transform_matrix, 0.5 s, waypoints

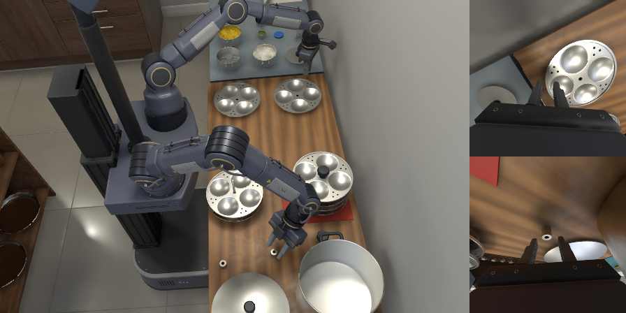R 421 -399 45, -41 -28 -87, 57 -82 0, 42. L 627 359 71, -3 -6 -100, -49 -87 7, 22. Base. Camera 364 -916 1276, -4 58 -81, 100 -4 -7
right matrix: 0.709 0.572 -0.412 0.421 0.497 -0.820 -0.284 -0.399 -0.500 -0.003 -0.866 0.045; gripper: 0.042
left matrix: 0.870 -0.492 -0.033 0.627 -0.493 -0.868 -0.059 0.359 0.000 0.068 -0.998 0.071; gripper: 0.022
base: 0.000 0.000 0.000

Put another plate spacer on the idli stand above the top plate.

right matrix: 0.710 0.572 -0.410 0.421 0.497 -0.820 -0.284 -0.399 -0.499 -0.002 -0.867 0.022
base: 0.001 0.000 0.001
